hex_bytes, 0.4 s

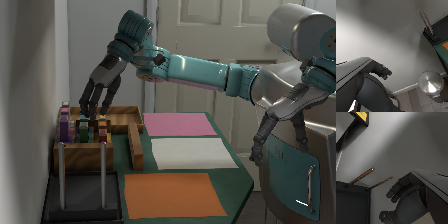R -150 384 1107, -22 98 4, -49 -8 -87, 29, tips 15 25 124, 21 69 125, 4 69 125. L 230 373 882, 0 100 0, 88 0 47, 96, tips 15 12 123, 21 -106 124, 4 -106 125. Base. Camera 1416, 1 32 95, 100 -4 0

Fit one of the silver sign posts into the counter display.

9DE9F37838268445EFB2B800800800800800800800800800800800800800800800000800800800800800800800800800800800800
